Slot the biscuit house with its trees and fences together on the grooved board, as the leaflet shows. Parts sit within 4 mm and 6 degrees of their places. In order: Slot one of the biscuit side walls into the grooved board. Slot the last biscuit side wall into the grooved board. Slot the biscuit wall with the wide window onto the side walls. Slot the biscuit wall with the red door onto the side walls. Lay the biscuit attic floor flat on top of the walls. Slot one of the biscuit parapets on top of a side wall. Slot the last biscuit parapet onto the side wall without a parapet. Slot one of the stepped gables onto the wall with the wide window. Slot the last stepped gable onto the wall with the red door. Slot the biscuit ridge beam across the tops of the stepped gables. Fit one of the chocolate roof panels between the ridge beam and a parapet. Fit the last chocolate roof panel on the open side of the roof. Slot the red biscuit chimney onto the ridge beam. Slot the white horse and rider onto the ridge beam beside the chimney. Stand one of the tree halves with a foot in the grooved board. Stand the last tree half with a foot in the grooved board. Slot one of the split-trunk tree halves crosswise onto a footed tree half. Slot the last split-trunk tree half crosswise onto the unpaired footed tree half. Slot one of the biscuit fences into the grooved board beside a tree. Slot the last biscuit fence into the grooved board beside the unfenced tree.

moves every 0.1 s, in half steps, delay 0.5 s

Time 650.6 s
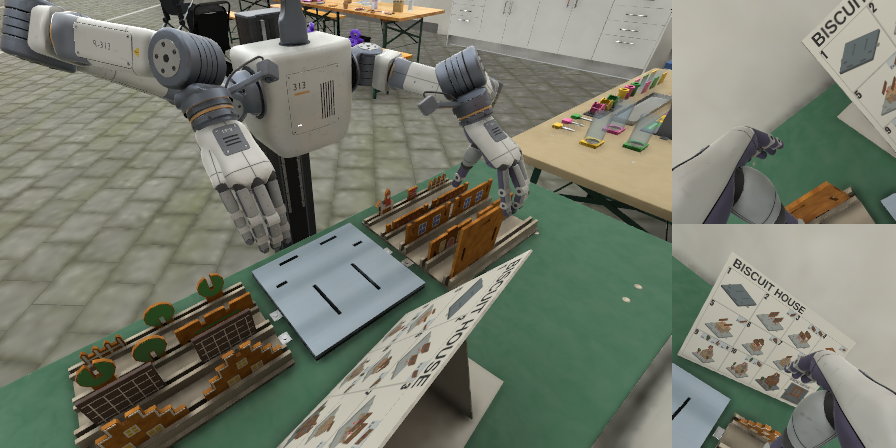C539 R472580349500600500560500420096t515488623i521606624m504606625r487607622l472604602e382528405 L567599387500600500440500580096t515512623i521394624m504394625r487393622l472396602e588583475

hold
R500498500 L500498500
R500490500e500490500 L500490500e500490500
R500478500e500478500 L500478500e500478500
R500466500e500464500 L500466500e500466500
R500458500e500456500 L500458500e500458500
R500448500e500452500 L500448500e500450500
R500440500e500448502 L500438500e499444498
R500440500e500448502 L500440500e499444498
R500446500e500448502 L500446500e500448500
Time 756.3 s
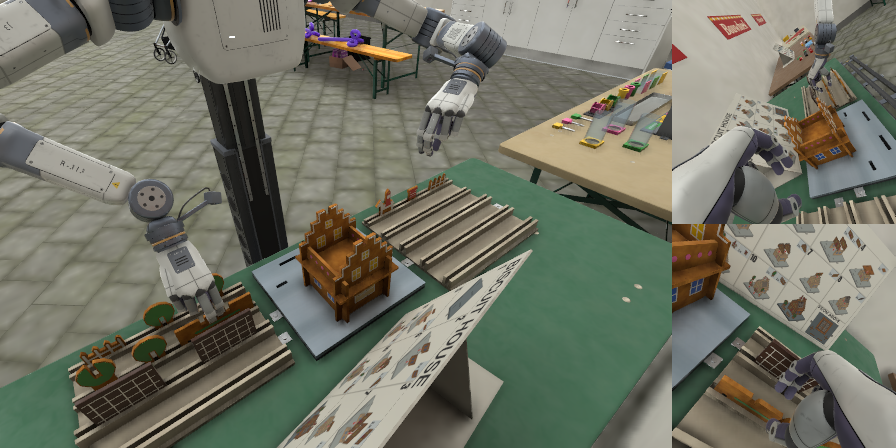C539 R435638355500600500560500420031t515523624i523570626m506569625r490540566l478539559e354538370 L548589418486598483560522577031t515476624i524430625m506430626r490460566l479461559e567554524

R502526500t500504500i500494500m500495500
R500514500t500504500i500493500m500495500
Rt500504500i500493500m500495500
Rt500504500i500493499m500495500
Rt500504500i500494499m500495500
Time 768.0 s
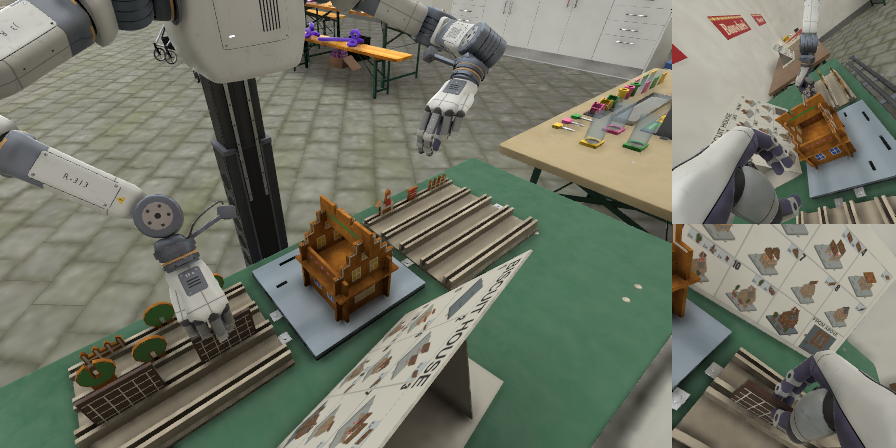C539 R446636341500600500560500420002t515536624i524553626m506554625r490540563l479539557e362540365 L548589418486598483560522577031t515476624i524430625m506430626r490460566l479461559e567553524

R513400507500492500500e479454503
R523394516500484500500m499492496r499501499l500501499e481452502
R535396525500476500500
R544406533500468500500
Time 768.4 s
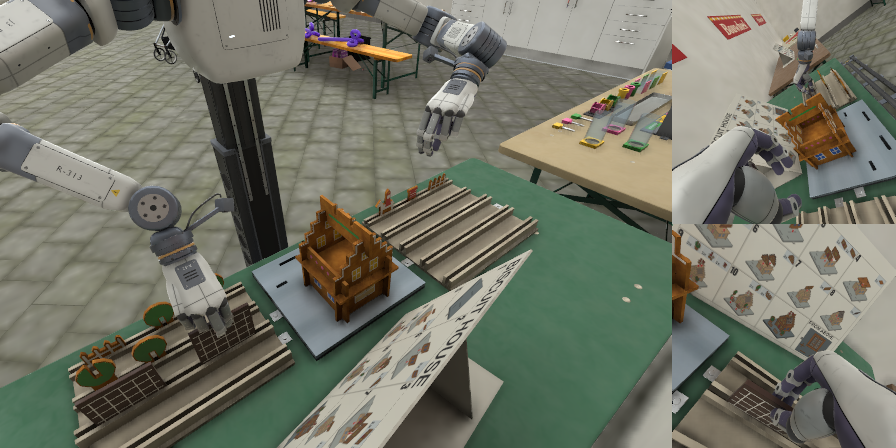C539 R446630341500600500560500420002t515537624i524553626m506554625r490540559l479540554e360537365 L548589418486598483560522577031t515476624i524429625m506430626r490460566l479461559e567553524

R555414538500462500500m500492496r500501499l500501499
R558428540500460500500
R562442543500458500500
R562456543500458500500
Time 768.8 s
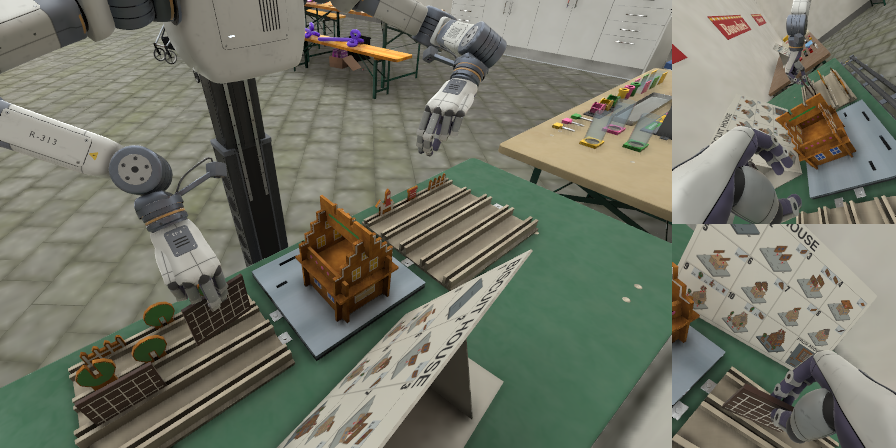C539 R448612342500600500564500423001t514537624i525552626m506555625r490541557l479540553e356529366 L548589418486598483560522577031t515476624i524430625m506430626r490460566l479461559e567553524

R562464543500458500500
R562468543500458500500e549488475
R562470543500458500500e555484474
R562472543500458500500
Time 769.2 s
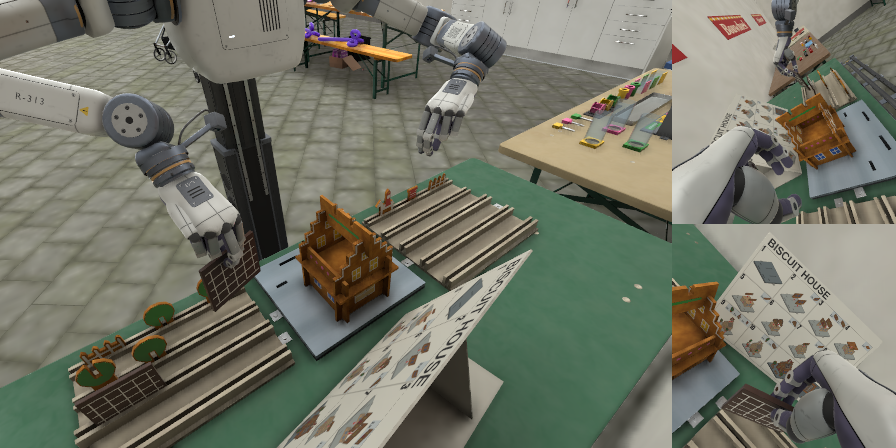C539 R457596349500600499580500439001t514536624i525552626m506554625r490542556l478541551e357525365 L548589418486598483560522577031t515476624i524429625m506430626r490460566l479461559e567553524

R562472543500458500500
R562472543500458500500
R562472541500458500500t504517494i496490496r500501500
R560472543500458500500
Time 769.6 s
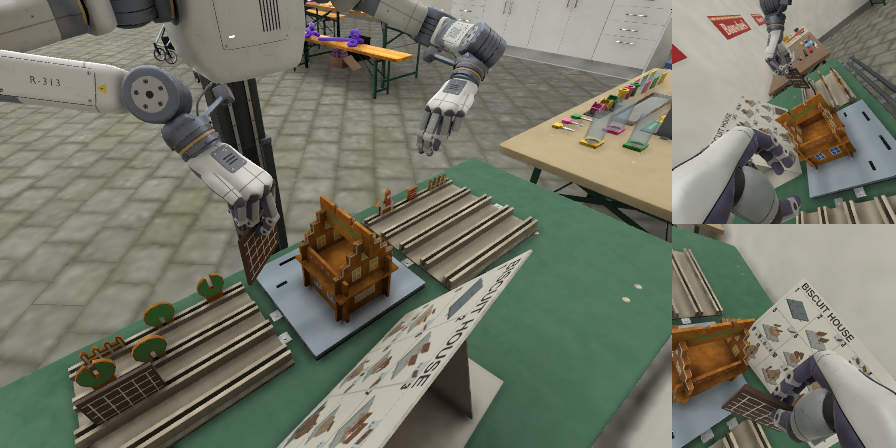C539 R469588357500600499593500463001t514536624i525552626m506554625r490542556l478541551e365523360 L548589418486598483560522577031t515476624i524429625m506430626r490460566l479461559e567553524

R562472543500458500500
R562472543500458500500
R562476543500458500500e577488487
R560482543500458500500
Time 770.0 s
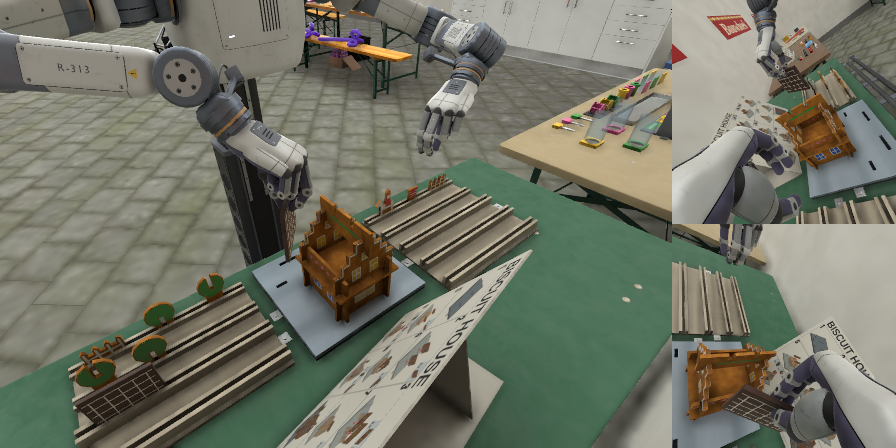C539 R479584364500600499599500487001t514536624i525552626m506555625r490542556l478541551e376520356 L548589418486598483560522577031t515476624i524429625m506430626r490460566l479461559e567553524

R560490543500458500500
R560508543500458500500
R558532540500460500500
R549558534500466500500
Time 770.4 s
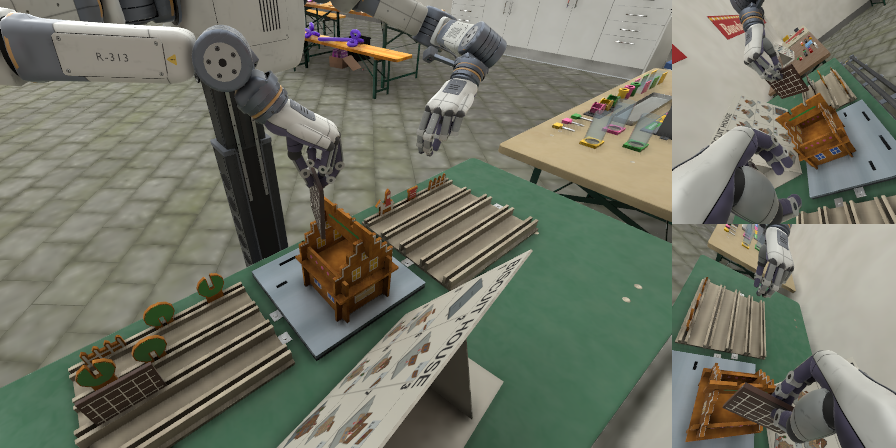C539 R492578373500600499598500518002t514536624i524552626m506554625r490543556l478541551e389519352 L548589418486598483560522577031t515476624i524430625m506430626r490460566l479461559e567553524

R535576525500476498500e553542509
R519578515500486498500
R507566506
R501542502
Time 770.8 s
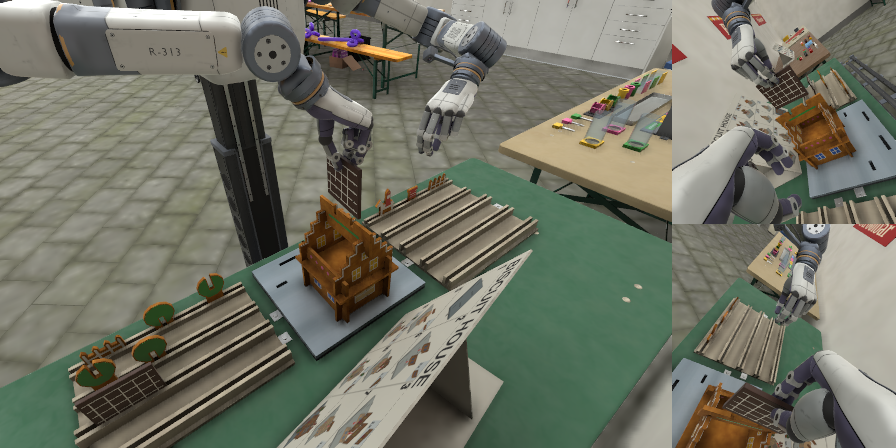C539 R504576381500600499590501544002t514536624i524552626m506554625r490543556l478541551e404519351 L548589418486598483560522577031t515476624i524429625m506430626r490460566l479461559e567553524

R498520500
hold
hold
hold
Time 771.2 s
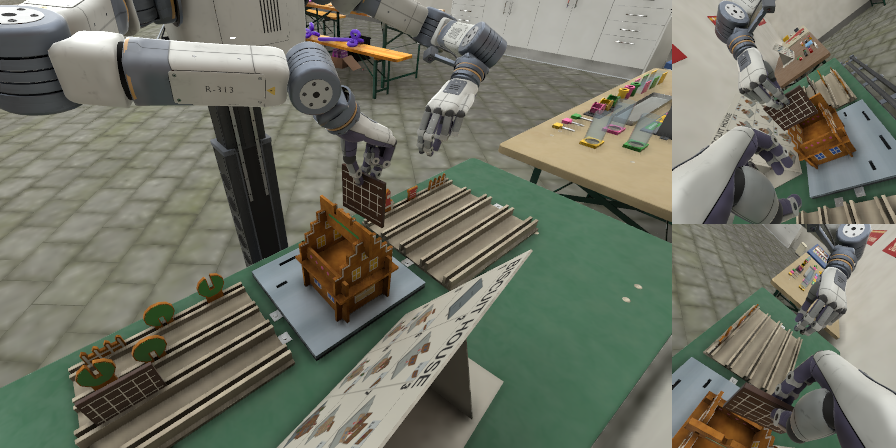C539 R511589387500600499580500559002t514536624i524552626m506554625r490543556l478541551e415527353 L548589418486598483560522577031t515476624i524429625m506430626r490460566l479461559e567553524

R502504499503510503500
R502510499507520504500
R502514499507518504500
R500518500
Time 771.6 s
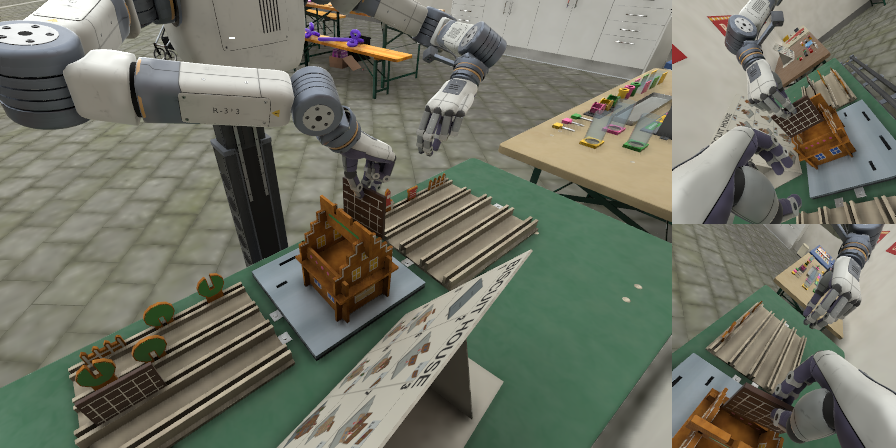C539 R511594387501600499580500560002t514536624i524552626m506554625r490543556l478541551e415530353 L548589418486598483560522577031t515476624i524430625m506430626r490460566l479461559e567553524

R500526500
R501538502
R501546502
R502550500
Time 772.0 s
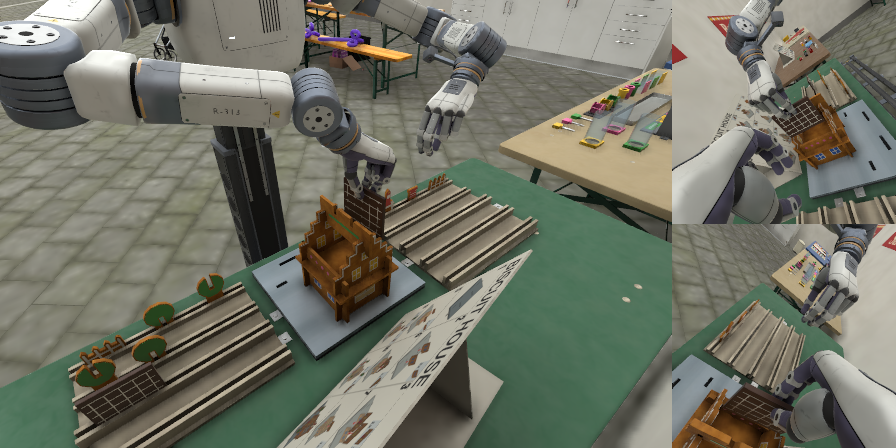C539 R512595387499600501583500555002t514536624i524552626m506554625r490543556l478541551e415530353 L548589418486598483560522577031t515476624i524430625m506430626r490460566l479461559e567553524

R500548500e511518507
R500544500e509516506
R500534500
R500528502
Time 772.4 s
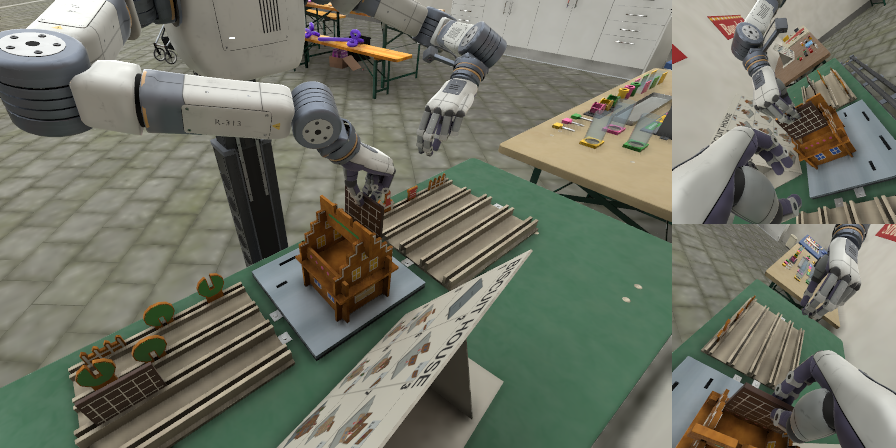C539 R512600387499600503585500552002t514536624i524552626m506554625r490543556l478541551e415533354 L548589418486598483560522577031t515476624i524430625m506430626r490460566l479461559e567553524

R500514500
hold
hold
R500502500t503513496i498492497m499494498
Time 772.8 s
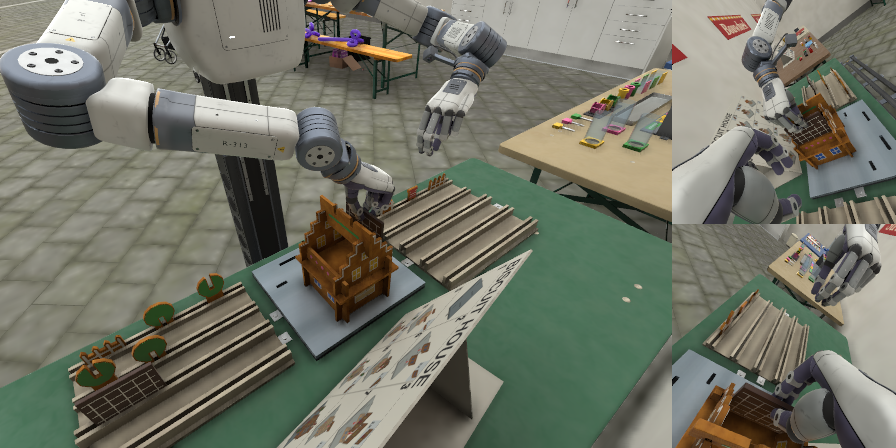C539 R512609387499600503585500552002t514536624i524552626m506554625r490543556l478541551e417537355 L548589418486598483560522577031t515476624i524430625m506430626r490460566l479461559e567553524

Rt501504499i499497499m500498499
Rt500499500i500501500m500501500
R500500500t500497500i500503500m500503500
Rt500495500i500506500m500505500
Rt501491500i500516501m500510500r500499502l500499501
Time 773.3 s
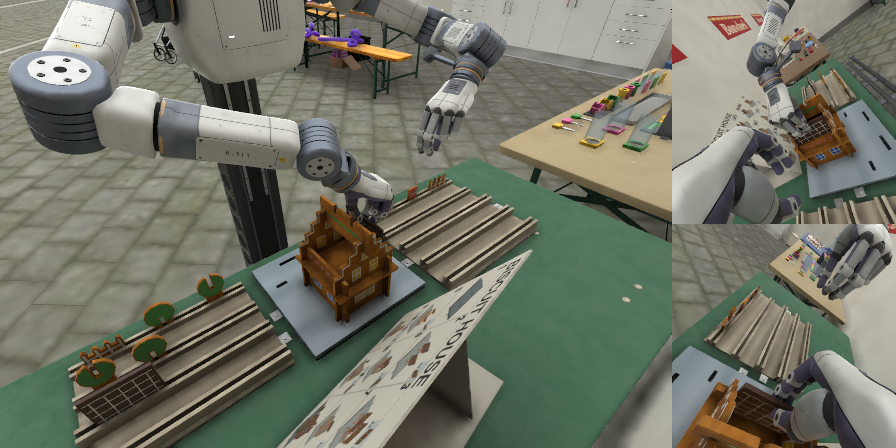C539 R512613387499600503585500552002t514536624i524552626m506554625r490543556l478541551e417539356 L548589418486598483560522577031t515476624i524429625m506430626r490460566l479461559e567553524

Rt501495500i500510500m500507500r500498506l501498505
Rt501499500i500505499r500500505l500499504
Ri500499499r500499503
Rr500500502l500500502
Rr500500502
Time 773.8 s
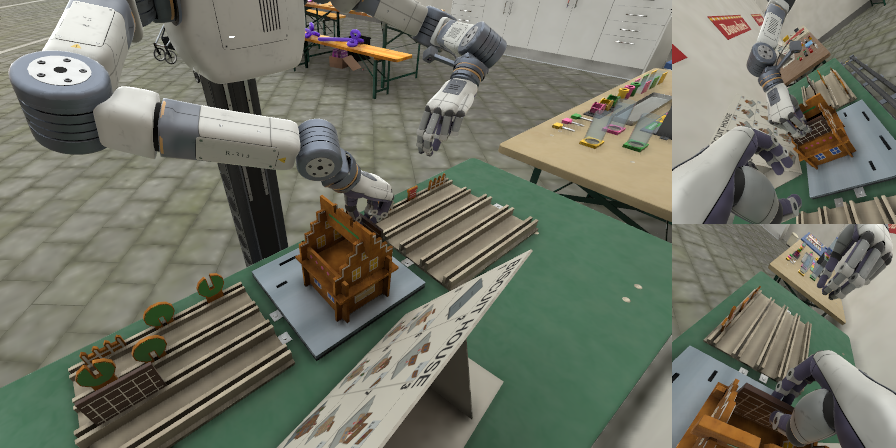C539 R512613387499600503585500552011t514532624i523557626m506559625r490543556l478541551e417539356 L548589418486598483560522577031t515476624i524430625m506430626r490460566l479461559e567553524

Rr500500502
R500500500500500502500r500500502l501500502
R500500500497500505500r500500502
R500500500494500509500r500500502
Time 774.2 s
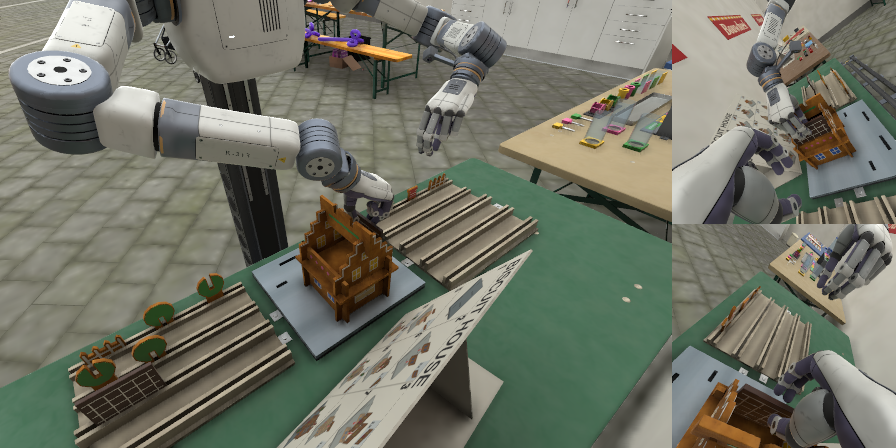C539 R512613387499600503585500552021t515529625i523565626m506564625r490541561l478540555e417539356 L548589418486598483560522577031t515476624i524429625m506430626r490460566l479461559e567553524

R498502500488500516500r500499501l500500501
R497502497482500523500r500499501
R497500497477500529500
R497500495473500535500
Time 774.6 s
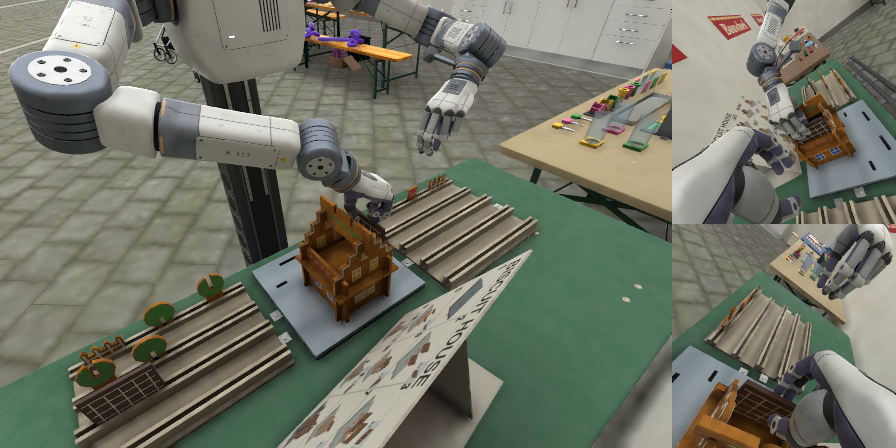C539 R512613387498600502585500552020t515529625i523565626m506564625r490541564l479539558e417539356 L548589418486598483560522577031t515476624i524430625m506430626r490460566l479461559e567553524

R497500495473500535500
R497502497473500535500e573468523
R497502497476500533500
R497500497476500531500
